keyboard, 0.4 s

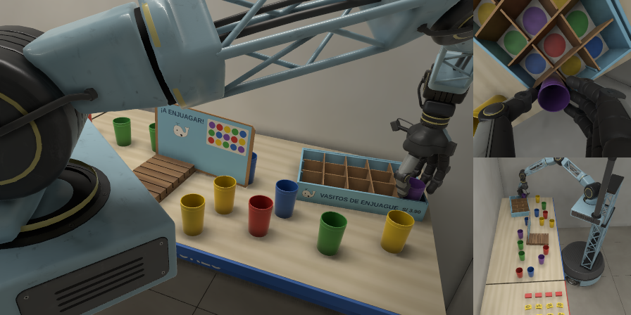R 492 496 788, 3 100 2, 85 -3 53, 58, tips 0 -39 175, 30 34 177, 0 42 179, -30 35 177. Base. Camera 584, 3 49 87, 100 -5 0

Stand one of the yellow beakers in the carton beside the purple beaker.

> d1 r8 w1 z4 index 0 3 0 middle 0 -2 -1 ring 0 2 1
